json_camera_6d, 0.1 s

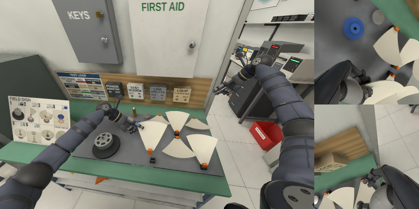R 353 -81 630, -80 51 33, 48 18 86, 41, tips 15 19 124, 23 75 125, 6 75 125, -10 40 66, -22 39 60. L -86 132 592, 92 36 -12, 9 -50 -86, 0, tips 15 -40 124, 23 -52 125, 5 -52 125, -10 -42 56, -22 -42 51. Base. Camera 1469, 0 -79 -61
{"right": {"position": [0.353, -0.081, 0.630], "rotation": [-0.377, -0.845, 0.380, 0.475, 0.176, 0.862], "gripper": 0.041, "thumb": [0.015, 0.019, 0.124], "index": [0.023, 0.075, 0.125], "middle": [0.006, 0.075, 0.125], "ring": [-0.010, 0.040, 0.066], "little": [-0.022, 0.039, 0.060]}, "left": {"position": [-0.086, 0.132, 0.592], "rotation": [0.370, -0.788, 0.492, 0.087, -0.498, -0.863], "gripper": 0.000, "thumb": [0.015, -0.040, 0.124], "index": [0.023, -0.052, 0.125], "middle": [0.005, -0.052, 0.125], "ring": [-0.010, -0.042, 0.056], "little": [-0.022, -0.042, 0.051]}, "base": [0.000, 0.000, 0.000]}

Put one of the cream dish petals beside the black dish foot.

{"right": {"position": [0.352, -0.081, 0.628], "rotation": [-0.378, -0.845, 0.379, 0.476, 0.174, 0.862], "gripper": 0.041, "thumb": [0.015, 0.019, 0.124], "index": [0.023, 0.075, 0.125], "middle": [0.006, 0.075, 0.125], "ring": [-0.010, 0.040, 0.066], "little": [-0.021, 0.039, 0.060]}, "left": {"position": [-0.134, 0.131, 0.577], "rotation": [0.246, -0.818, 0.520, 0.140, -0.501, -0.854], "gripper": 0.000, "thumb": [0.017, -0.057, 0.117], "index": [0.021, -0.044, 0.121], "middle": [0.005, -0.044, 0.120], "ring": [-0.010, -0.042, 0.056], "little": [-0.021, -0.041, 0.051]}, "base": [0.000, 0.000, 0.000]}
